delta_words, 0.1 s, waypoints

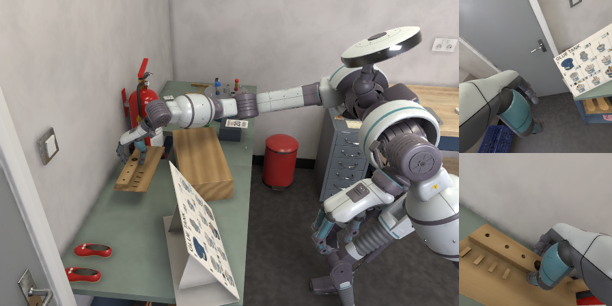R -379 889 1245, -1 100 1, -100 -1 9, 41, tips 22 28 153, 30 89 154, 6 90 155. L 262 623 580, 0 100 0, 95 0 33, 40, tips 21 -27 153, 30 -88 155, 6 -88 154. Base. Camera 1006, 2 56 83, 100 -3 0

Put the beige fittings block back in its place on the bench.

R left 19 down 45 away 1 tipleft 1 close 15t504538487i499475493m500485495 L up 1 near 1 tipaway 0 open 1t500500500i500500500 B500500500
